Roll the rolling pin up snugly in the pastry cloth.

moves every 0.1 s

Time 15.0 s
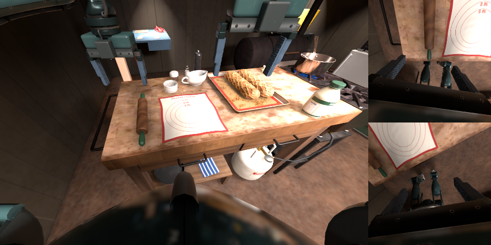C546 R535531318501600500600499498110e597490279 L455547338500600500600500499110e399505289

hold
B502497503
B509491512
B518483523
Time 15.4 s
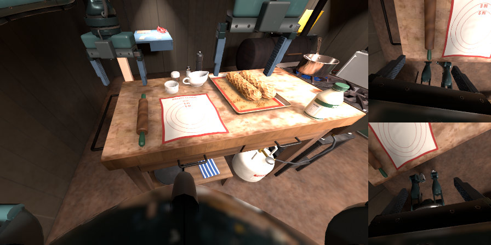C546 R535530319501600500600499498110e597490280 L455547338500600500600500499110e400505289

B525477532
B529473538
B529472539
B527474536
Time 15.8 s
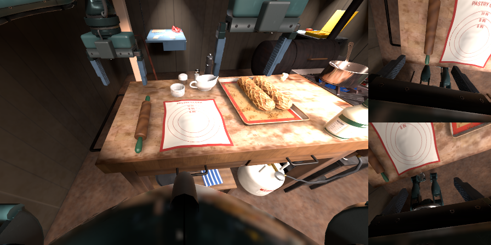C546 R535531318501600500600499498110e596490276 L455547338500600500600500499110e399505289

B522479530
B515486520
B506494509
hold
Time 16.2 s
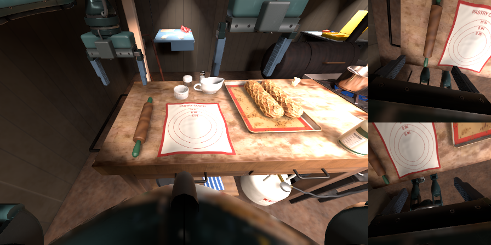C546 R535531318500600500600500498110e597490279 L455547338500600500600500499110e399505288

hold
hold
hold
hold
